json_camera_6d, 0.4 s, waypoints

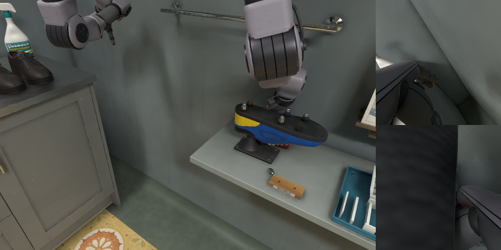R 308 32 886, 25 93 27, -36 -17 92, 14, tips 15 26 124, 22 67 126, 5 43 74, -11 40 66, -27 38 59. L -372 -388 1122, 0 78 63, 74 42 -53, 96, tips 15 12 123, 26 -105 124, 5 -106 125, -16 -106 122, -40 -102 103. Base. Camera 1320, -1 -84 -54
{"right": {"position": [0.308, 0.032, 0.886], "rotation": [-0.899, 0.329, -0.290, -0.360, -0.174, 0.917], "gripper": 0.014, "thumb": [0.015, 0.026, 0.124], "index": [0.022, 0.067, 0.126], "middle": [0.005, 0.043, 0.074], "ring": [-0.011, 0.040, 0.066], "little": [-0.027, 0.038, 0.059]}, "left": {"position": [-0.372, -0.388, 1.122], "rotation": [0.676, -0.467, 0.571, 0.737, 0.424, -0.527], "gripper": 0.096, "thumb": [0.015, 0.012, 0.123], "index": [0.026, -0.105, 0.124], "middle": [0.005, -0.106, 0.125], "ring": [-0.016, -0.106, 0.122], "little": [-0.040, -0.102, 0.103]}, "base": [0.000, 0.000, 0.000]}

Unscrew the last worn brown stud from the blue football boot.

{"right": {"position": [0.304, 0.013, 0.868], "rotation": [-0.899, 0.329, -0.290, -0.360, -0.174, 0.917], "gripper": 0.015, "thumb": [0.015, 0.026, 0.124], "index": [0.023, 0.067, 0.126], "middle": [0.005, 0.044, 0.073], "ring": [-0.012, 0.040, 0.066], "little": [-0.027, 0.038, 0.059]}, "left": {"position": [-0.372, -0.388, 1.122], "rotation": [0.676, -0.467, 0.571, 0.737, 0.424, -0.527], "gripper": 0.096, "thumb": [0.015, 0.012, 0.123], "index": [0.026, -0.105, 0.124], "middle": [0.005, -0.106, 0.125], "ring": [-0.016, -0.106, 0.122], "little": [-0.040, -0.102, 0.103]}, "base": [0.000, 0.000, 0.000]}
